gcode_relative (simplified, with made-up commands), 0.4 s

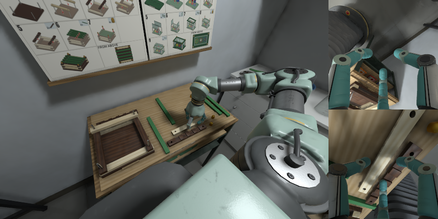R 342 -409 187, 0 0 -100, -99 10 0, 59, tips 0 -37 147, 33 19 146, -33 19 146. L 300 401 297, 0 0 -100, 29 96 0, 49, tips 0 33 147, 28 -17 146, -28 -16 147. Base. Head -34 46. Camera 90 -46 714, 57 -39 -72, -57 -82 0

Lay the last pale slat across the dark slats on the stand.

T1 G91 G1 X0.0 Y-0.5 Z-14.9 A0.0 B0.0 C0.0 S40.3
T1 M100 (thumb) 0.0 8.5 -2.0
T1 M100 (index) -10.0 -6.2 -3.0
T1 M100 (middle) 9.8 -6.0 -3.0
T2 G91 G1 X0.0 Y0.0 Z0.0 A0.0 B0.0 C0.0 S49.2
